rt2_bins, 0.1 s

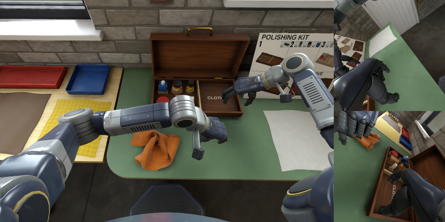R 487 -294 111, 0 0 -100, 20 98 0, 72, tips 15 3 124, 24 90 125, 7 90 125, -10 40 66, -21 39 59. L 308 -158 110, 0 0 -100, -8 100 0, 43, tips 15 -7 124, 15 -86 125, 6 -44 74, -10 -40 66, -21 -39 60. Base. Head 0 59. Camera 102 -2 676, 52 0 -86, 0 -100 0

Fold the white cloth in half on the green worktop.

0 128 127 127 128 128 128 64 128 128 128 128 128 128 128 128 128 128 128 128 128 128 128 117 115 126 127 127 128 142 128 128 128 128 128 128 128 128 128 128 128 128 128 128 128 128 128 128 128 128
